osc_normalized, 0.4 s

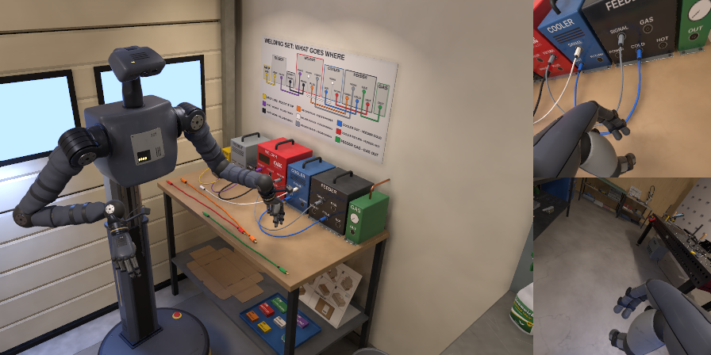R 290 -201 984, 16 10 -98, 86 -50 8, 23, tips 15 28 124, 24 66 126, 6 66 125, -10 41 66, -22 39 60. L 387 428 946, 23 -15 -96, 35 -91 23, 26, tips 15 -26 125, 24 -67 126, 6 -68 125, -10 -41 66, -21 -39 59. Base. Camera 1409 -786 1938, -60 67 -44, 73 68 3

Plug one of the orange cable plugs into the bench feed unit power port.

[0.000, 0.000, 0.000, 0.000, 0.000, 0.000, 0.52, 0.000, 0.000, 0.000, 0.000, 0.000, 0.000, 0.000, 0.000, 0.000, 0.000, 0.000, 0.000, 0.000, 0.000, 0.000, -0.393, -0.072, -0.113, 0.166, -0.020, -0.396, 0.45, 0.000, 0.000, 0.000, 0.000, 0.000, 0.000, 0.000, 0.000, 0.000, 0.000, 0.000, 0.000, 0.000, 0.000, 0.000, 0.000, 0.000, 0.000]
